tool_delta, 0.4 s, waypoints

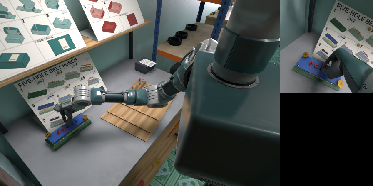R -346 645 518, -17 97 -19, -78 -2 62, 2, tips 16 33 124, 16 56 125, 6 45 63, -10 42 56, -22 42 51. Base. Camera 736, 2 66 75, 100 -3 0

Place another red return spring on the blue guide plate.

R498501512500501500498t501506499i501494499m500500500r500501499l500500500 B500500500
